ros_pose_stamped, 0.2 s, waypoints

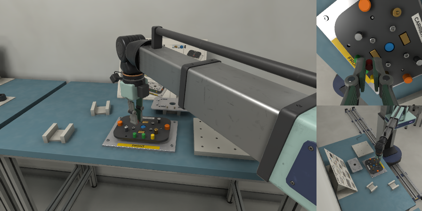R 535 -580 934, 0 -1 -100, -50 -86 1, 11. Base. Camera 385 -22 1279, 12 -88 -46, -99 -14 0
pose: {position: {x: 0.5347, y: -0.5803, z: 0.9336}, orientation: {x: 0.965, y: -0.261, z: -0.001, w: 0.004}}
gripper: {position: 0.0105}
base: {forward: 0.0000, left: 0.0000, turn_left: 0.000}

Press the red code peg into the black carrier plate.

pose: {position: {x: 0.5643, y: -0.5570, z: 0.9195}, orientation: {x: 0.963, y: -0.271, z: 0.001, w: 0.002}}
gripper: {position: 0.0000}
base: {forward: -0.0002, left: 0.0000, turn_left: 0.000}
